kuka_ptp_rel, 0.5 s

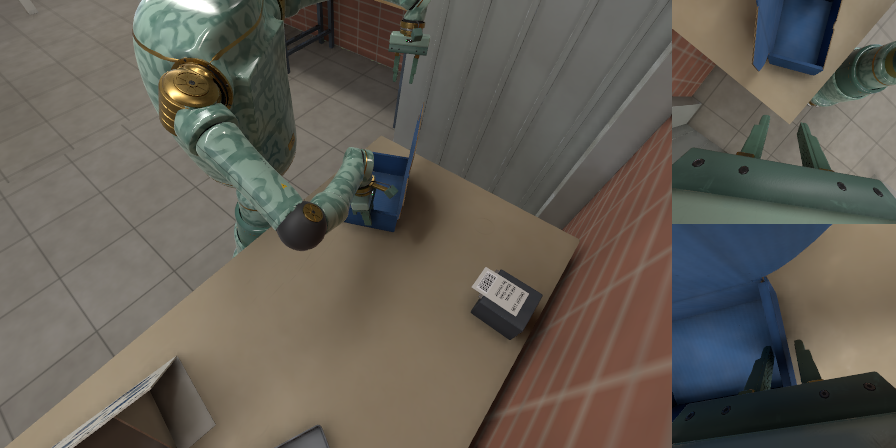R joints 69 35 -100 110 74 -89 115, 405 -132 52, 21 -2 -98, -8 -100 0, 30. L joints 84 58 -76 106 130 -105 -14, 450 252 270, -2 -26 -97, -100 6 1, 39. Torso joints 388. Base. Camera 428 -728 836, -12 57 -81, 98 18 -2

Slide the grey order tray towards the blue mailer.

R: PTP_REL {A1 6.76, A2 13.27, A3 1.92, A4 13.96, A5 8.99, A6 -4.35, A7 -4.94}
L: PTP_REL {A1 0.03, A2 -0.04, A3 -0.01, A4 0.03, A5 -0.01, A6 -0.01, A7 0.08}
